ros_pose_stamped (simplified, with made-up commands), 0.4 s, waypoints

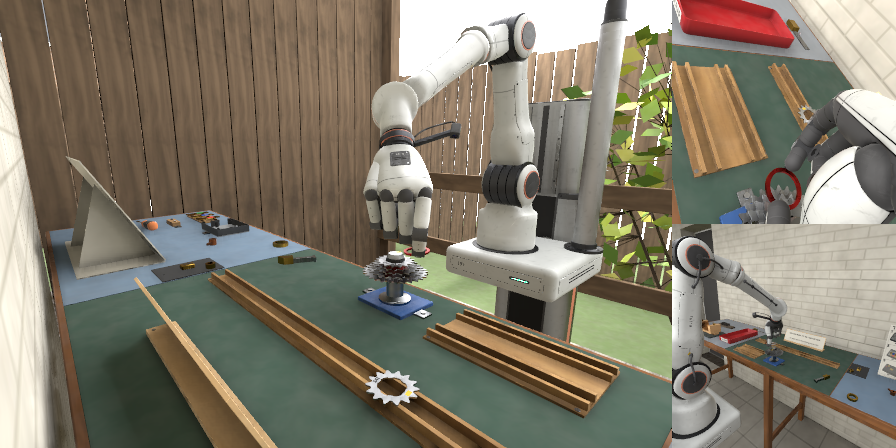R 567 100 106, -5 6 -100, 73 69 1, 21, tips 24 38 154, 24 96 156, 9 63 91, -14 60 82, -31 59 74. Base. Camera 1059 499 302, -60 -77 -22, -78 62 -2
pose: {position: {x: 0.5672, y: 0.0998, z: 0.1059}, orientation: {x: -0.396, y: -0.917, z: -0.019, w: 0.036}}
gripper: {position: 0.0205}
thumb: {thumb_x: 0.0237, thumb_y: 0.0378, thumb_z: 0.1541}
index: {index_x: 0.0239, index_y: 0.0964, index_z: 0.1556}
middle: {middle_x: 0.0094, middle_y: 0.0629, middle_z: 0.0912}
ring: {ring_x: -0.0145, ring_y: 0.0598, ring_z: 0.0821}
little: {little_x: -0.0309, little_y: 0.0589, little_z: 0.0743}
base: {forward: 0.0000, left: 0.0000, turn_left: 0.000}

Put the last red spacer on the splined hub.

pose: {position: {x: 0.5717, y: 0.0574, z: 0.1034}, orientation: {x: -0.475, y: -0.880, z: -0.001, w: 0.003}}
gripper: {position: 0.0051}
thumb: {thumb_x: 0.0239, thumb_y: 0.0409, thumb_z: 0.1532}
index: {index_x: 0.0240, index_y: 0.0941, index_z: 0.1548}
middle: {middle_x: 0.0094, middle_y: 0.0630, middle_z: 0.0911}
ring: {ring_x: -0.0147, ring_y: 0.0601, ring_z: 0.0820}
little: {little_x: -0.0304, little_y: 0.0589, little_z: 0.0740}
base: {forward: -0.0002, left: 0.0000, turn_left: 0.000}
